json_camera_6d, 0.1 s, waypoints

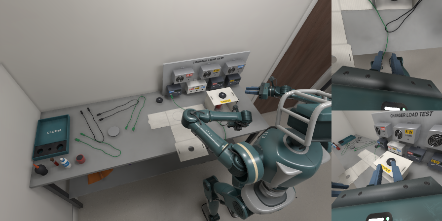R 537 -133 1222, -84 -11 53, 44 -70 56, 26. L 422 101 1192, -2 31 95, 100 4 1, 24. Base. Camera 1139, 3 -61 -79
{"right": {"position": [0.537, -0.133, 1.222], "rotation": [-0.310, -0.707, -0.636, 0.441, -0.699, 0.563], "gripper": 0.026}, "left": {"position": [0.422, 0.101, 1.192], "rotation": [0.032, -0.950, 0.311, 0.999, 0.036, 0.007], "gripper": 0.024}, "base": [0.000, 0.000, 0.000]}

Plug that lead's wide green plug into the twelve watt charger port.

{"right": {"position": [0.536, -0.133, 1.223], "rotation": [-0.314, -0.706, -0.634, 0.440, -0.700, 0.562], "gripper": 0.026}, "left": {"position": [0.421, 0.119, 1.213], "rotation": [0.027, -0.952, 0.304, 0.999, 0.034, 0.017], "gripper": 0.024}, "base": [0.000, 0.000, 0.000]}
